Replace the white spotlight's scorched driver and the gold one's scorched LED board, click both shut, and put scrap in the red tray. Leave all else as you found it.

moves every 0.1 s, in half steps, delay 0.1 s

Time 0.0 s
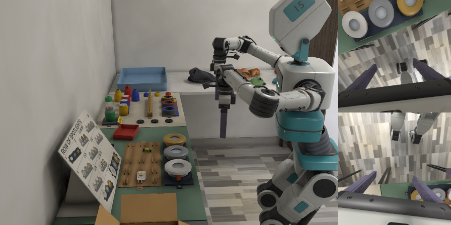C520 R564635676500600500481500402128e605579738 L559651598500600500518500598128e581594527

hold
B500500503
B500500511
B500500523
R500500498 B500500535
L502500498 B500500545
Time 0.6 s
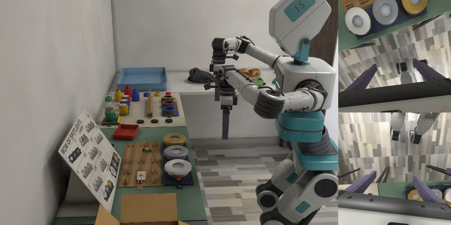C520 R562635671500600500486500401128e601579736 L561651593500600500514500599128e585594524

R500500498 B500500554
R500500498 B500500562
L500500498 B500500569
B500500573
B500500576
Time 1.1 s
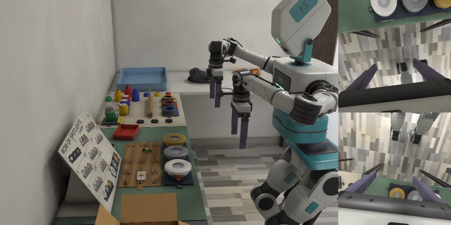C520 R555635646500600500509500400128e581579719 L573651571500600500491500600128e610594509

B500500577
B500500577
B500500575
B500500571
B500500565
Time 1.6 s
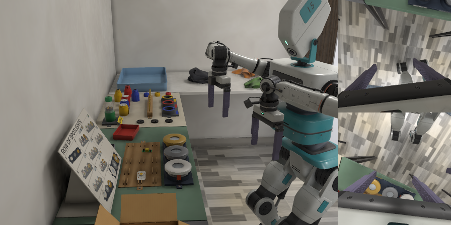C520 R556635614500600500537500407128e559579692 L594651547500600500463500593128e647594499

B500500558
B500500549
B500500540
L498500502 B500500529
B500500517
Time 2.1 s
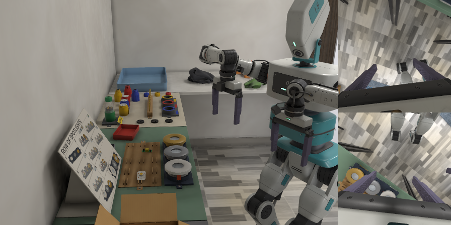C520 R561635594500600500554500416128e549579668 L612651535500600500446500584128e675594498

R498500502 B501500506
L498500500 B508500498
B519500493
B532500489
B544499486
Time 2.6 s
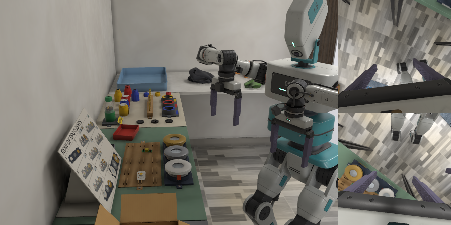C520 R557635591500600500555500416128e545579664 L608651532500600500445500584128e675594496

B553499483
R498502500 B559499481
B562499479
B563499479
B561499480
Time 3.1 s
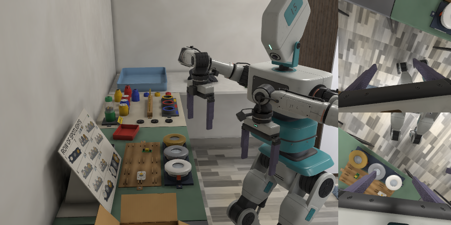C520 R528635582500600500549500413128e523579657 L575651520500600500451500587128e641594481

B556499481
B549499484
B539499487
B528500491
B515500494
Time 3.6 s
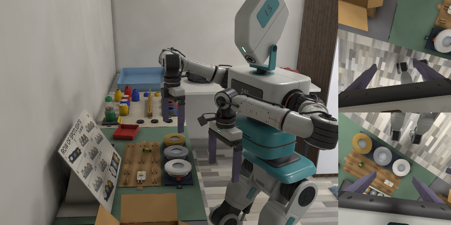C520 R502635576501600500543500410128e500579651 L545651511500600500457500590128e606594467

hold
hold
hold
hold
hold
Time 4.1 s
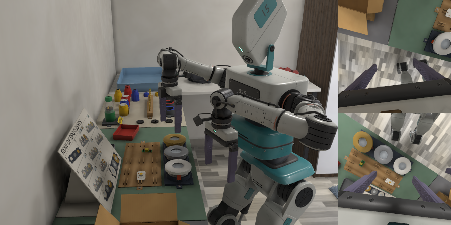C520 R500635576500600500543500410128e498579650 L543651511500600500457500590128e602594466

hold
R502508498500512500500
R503516495500526500500
R505520495500534500500
R505520495500536500500
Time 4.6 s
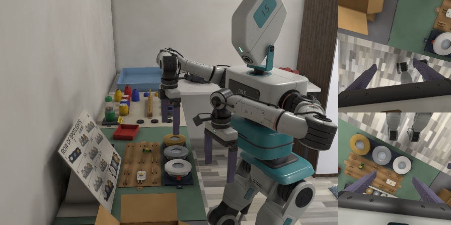C520 R501637575500600500531500405128e497580650 L542651511500600500457500590128e602594466

R505520495500536500500
R505522495500536500500
R507522492500536500500
R507520492500536500500
R505520495500538500500
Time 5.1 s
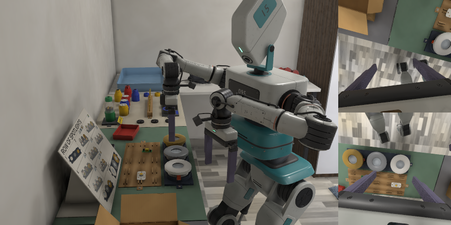C520 R502643574500600500497500400128e497581649 L542651511500600500457500590128e602594466

R505522495500538500500e502496498
R505522493500536500500
R505520493498536500500
R505522495498536500500
R505522495500536500500
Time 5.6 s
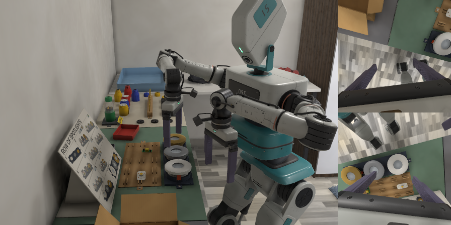C520 R504649572500600500462500407128e497580647 L542651511500600500457500590128e602594466

R505520495500536500500
R505520493500536500500
R505522495500536500500
R505522495500536500500
R507522492500536500500
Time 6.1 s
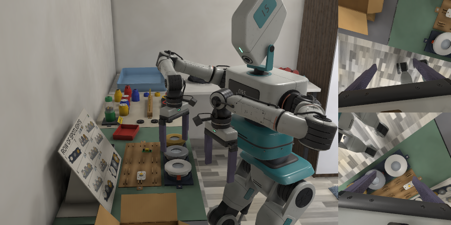C520 R505655571500600500433500426128e497582645 L542651511500600500457500590128e602594466

R505522493500536500500
R505520495500538500500e501498494
R505520495498538500500e501496496
R505520495498536500500
R505520495500536500500
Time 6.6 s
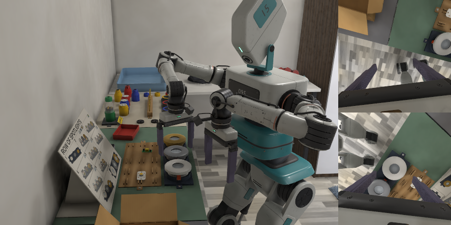C520 R506661569500600500411500454128e497582643 L542651511500600500457500590128e602594466

R505518495500536500500
R503516495500536500500
R504512497500536500500
R502514498500534500500
R503526495500524500500
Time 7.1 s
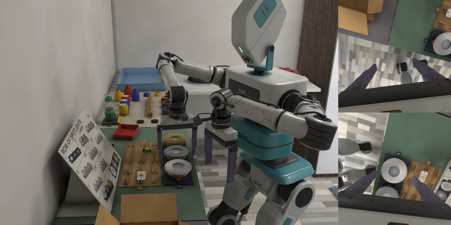C520 R508665568500600500401500487128e497583641 L542651511500600500457500590128e602594466

R505540495500514500500
R505542495
R502536498
R500522500
hold
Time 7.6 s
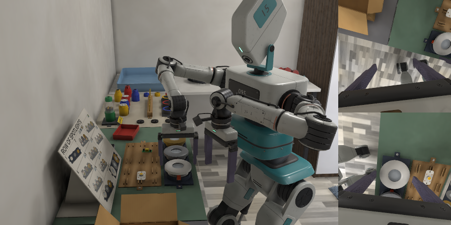C520 R508675567500600501400500496128e496587638 L542651511500600500457500590128e602594466

hold
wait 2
R500506500
R500514500
R500516500e500502498
R500514500e500500500
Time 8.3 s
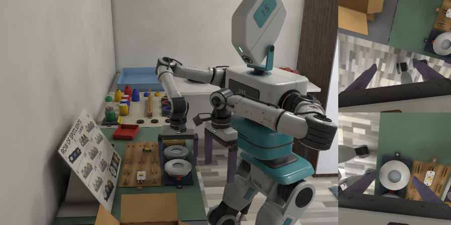C520 R508676567500600500400500496128e496588638 L542651511500600500457500590128e602594466

R500508500
hold
hold
R500500500498500500460
R500500500498500500460
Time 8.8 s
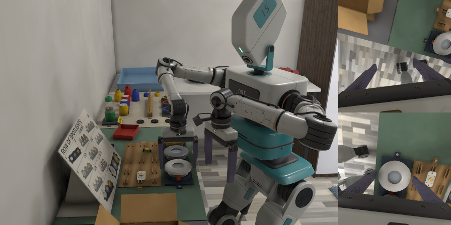C520 R508678567500600500400500496128e496588637 L542651511500600500457500590128e602594466

R500500500500502500460
hold
R500500500500500500460
R500500500500498500490
R500498500502500498490
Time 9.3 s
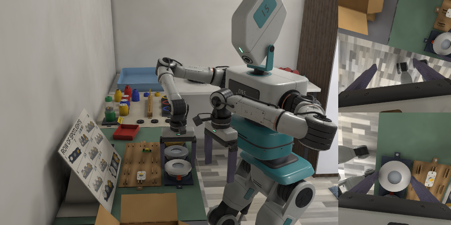C520 R508678567500600500400500497113e496588638 L542651511500600500457500590128e602594466

R500496500500500492490
R500492500
R500486500500500492500
R500478500501500494500
R500482500499500504500
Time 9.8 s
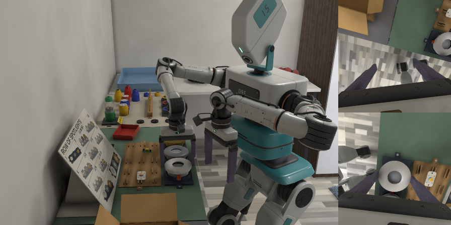C520 R508676567503600500400503496113e496588638 L542651511500600500457500590128e602594466

R500478500
R500474500501500504500
R500480500
R500490500
hold
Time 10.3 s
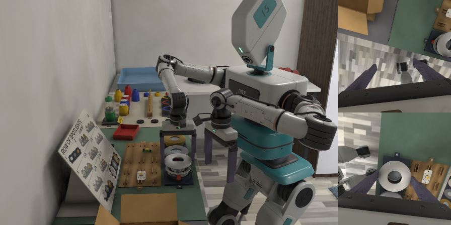C520 R508671567500600500400500496113e496585639 L542651511500600500457500590128e602594466

hold
R500500500
R501492496
R501476487
R503470465
R506480429
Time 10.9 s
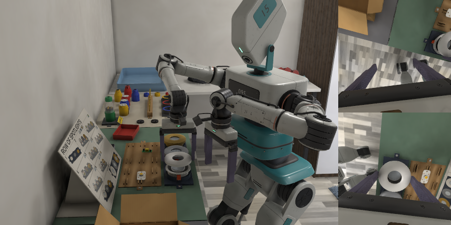C520 R508667565500600500400500496113e497584638 L542651511500600500457500590128e602594466

R506494403
R508500392
R508502390
R506506392
R506520409
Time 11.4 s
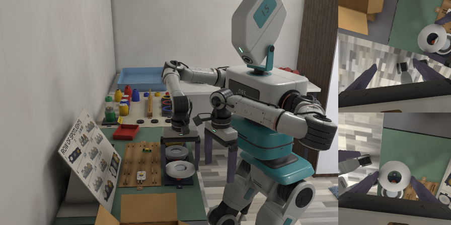C520 R510666538501600501400501496113e503587614 L542651511500600500457500590128e602594466

R505540434
R502558461
R499568484
R497570496
R500564498498500500500e501526496
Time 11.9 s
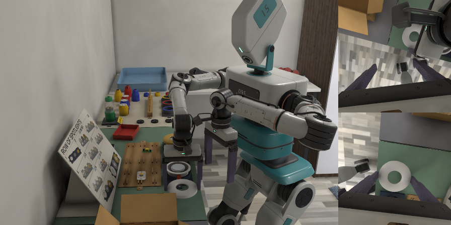C520 R511680526500600500400500496113e511597599 L542651511500600500457500590128e602594466

R500552500
R500534500
R498518500
hold
hold
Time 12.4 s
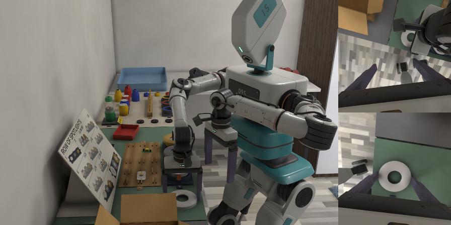C520 R511690526500600500400500496113e512602598 L542651511500600500457500590128e602594466

R500500500
hold
R500500500500500500515
hold
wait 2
R500490500
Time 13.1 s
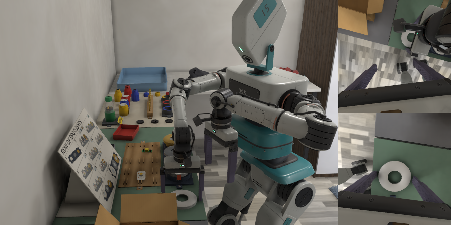C520 R511690526500600500400500496128e512602598 L542651511500600500457500590128e602594466

R500472500
R500450500
R500428500
R500418510
R499422525498500500500
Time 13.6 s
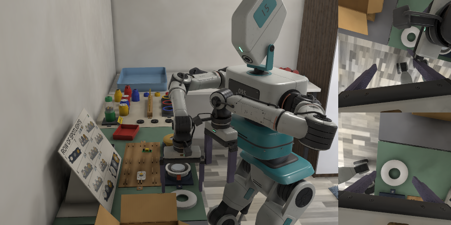C520 R511677526500600500400500496128e511597599 L542651511500600500457500590128e602594466

R497438546489500498500
R498456568479498496500
R493484585473500497460
R493496595471500498460
R495498595471500498460
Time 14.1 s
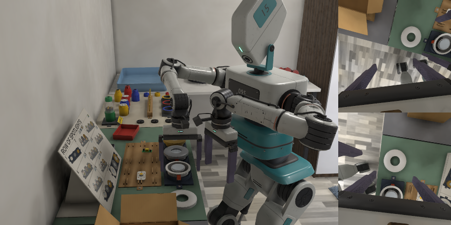C520 R510666543500599483400499497128e500586623 L542651511500600500457500590128e602594466

R496500591473500497500
R496510580477498497460
R499528562485498497464e502524596
R498540541493500497500e503520554
R498540521
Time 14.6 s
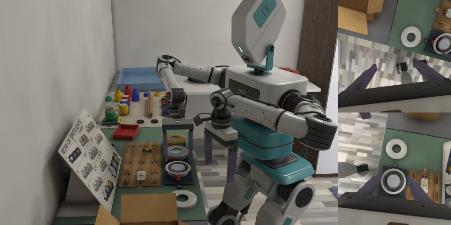C520 R509669563501593462400500496088e495589660 L542651511500600500457500590128e602594466

R500532508500500500500
R500516502
hold
hold
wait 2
R500508500
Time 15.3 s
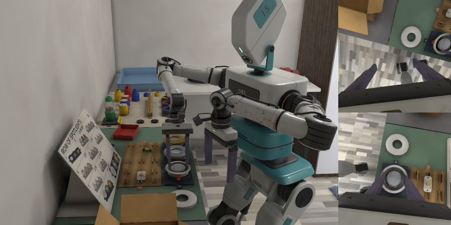C520 R508674565501593462400500496062e495593662 L542651511500600500457500590128e602594466

R500516500
R500518500
R500512500
R500506500
hold
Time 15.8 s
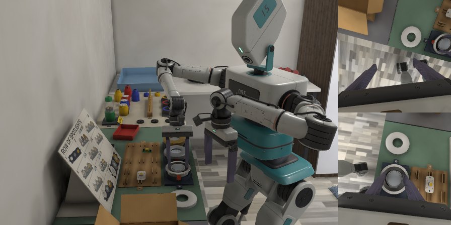C520 R508678565501593462400500496062e495594662 L542651511500600500457500590128e602594466

hold
R500500500500500500491
hold
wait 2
R500498500
R500484500
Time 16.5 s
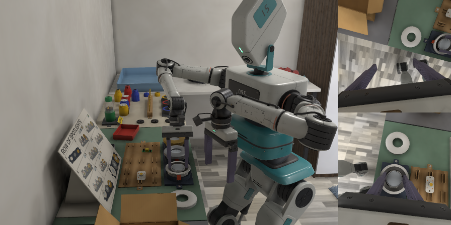C520 R508678565501593462400500496058e495594662 L542651511500600500457500590128e602594466

R498464498
R494444493
R487436486
R470446465
R452464445
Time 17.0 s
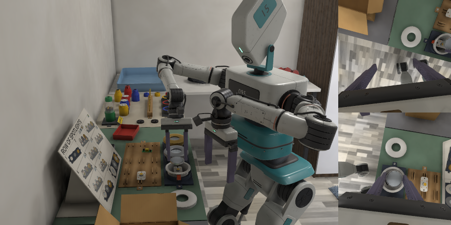C520 R507667564501593462400500496058e496590662 L542651511500600500457500590128e602594466

R441482433e495494436
R436494428
R434500426
R434504428
R439512433
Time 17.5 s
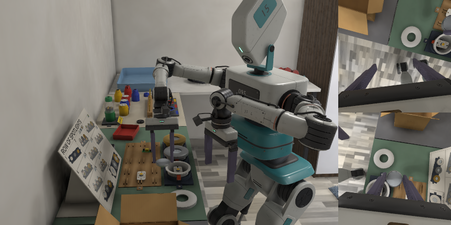C520 R491662546502593463400501496058e495590646 L542651511500600500457500590128e602594466

R449524443
R465542460
R479558478
R488566492
R496566499
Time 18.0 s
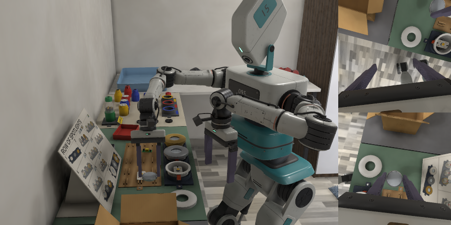C520 R480670533502593462400501496058e495598631 L542651511500600500457500590128e602594466

R500560500
R500550500
R500534500
R500520500
R500510500
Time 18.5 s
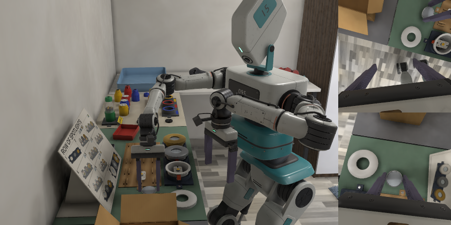C520 R479685533502593462400500496058e495606630 L542651511500600500457500590128e602594466

hold
hold
hold
R500500500500500500516
hold
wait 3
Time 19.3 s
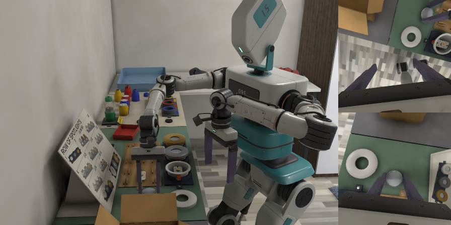C520 R479686533501593462400500496066e495606629 L542651511500600500457500590128e602594466

hold
R500490500
R500472500
R502450502
R502430502
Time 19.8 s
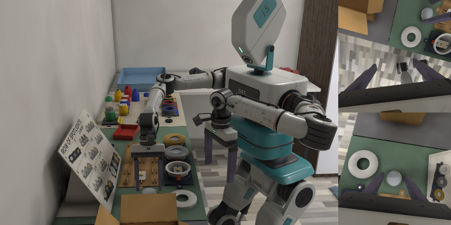C520 R480682533501593462400500496074e495605630 L542651511500600500457500590128e602594466

R508424511504500499500e502450508
R522432528508500500500
R541452549515500501500
R557478568523500501500
R566496580529500500460
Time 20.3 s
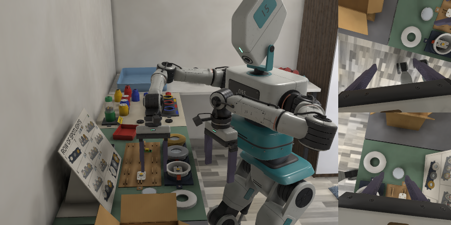C520 R486666541501595469400499497074e495593634 L542651511500600500457500590128e602594466

R571504585531500500460
R568506582531500500460
R563510575531500500500
R552522563526500499474
R538538545514500499500e501498496
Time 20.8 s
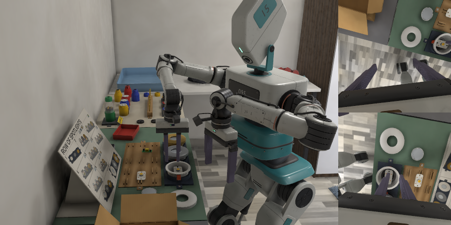C520 R504667562499600496400499497034e497584638 L542651511500600500457500590128e602594466

R524546528506500499500
R513542512
R505530503
hold
R500504500
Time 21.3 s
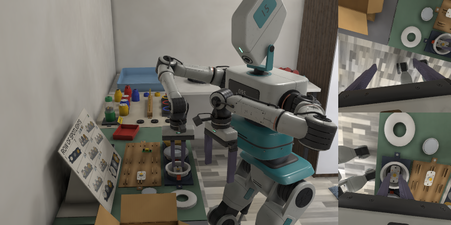C520 R508677567500600500400500497027e496586637 L542651511500600500457500590128e602594466

hold
hold
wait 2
R500508500
R500518500
R500522500
